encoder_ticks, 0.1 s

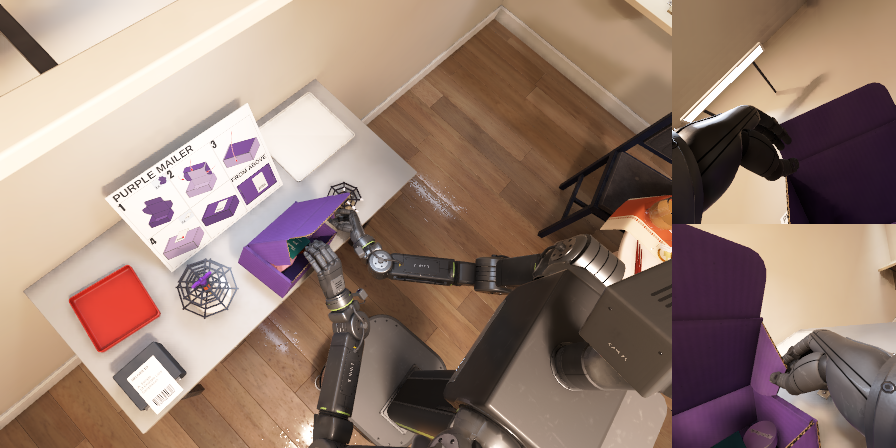R joints 3 10 -35 81 -79 -47 169, 544 -122 114, 88 35 -33, 41 -90 16, 0, tips 17 34 104, 19 48 107, 4 39 103, -10 39 101, -22 40 91. L joints 18 30 -66 104 -96 -51 104, 492 22 262, 95 -18 -25, -19 28 -94, 20, tips 12 -23 104, 18 -56 105, 3 -56 105, -10 -56 102, -24 -57 92. Torso joints 878. Base. Camera 383 293 1194, 11 -35 -93, -76 -64 15
2079,2157,1654,2967,1151,1511,3970,0,17,34,104,19,48,107,4,39,103,-10,39,101,-22,40,91,2253,2393,1292,3226,953,1463,3231,20,12,-23,104,18,-56,105,3,-56,105,-10,-56,102,-24,-57,92,878,0,0,2048

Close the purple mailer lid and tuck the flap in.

2085,2141,1645,2952,1139,1503,3971,0,7,50,97,17,31,100,4,39,102,-10,39,101,-22,40,91,2212,2432,1286,3288,939,1441,3214,19,12,-23,104,18,-56,105,4,-56,105,-10,-56,102,-23,-57,92,878,0,0,2048
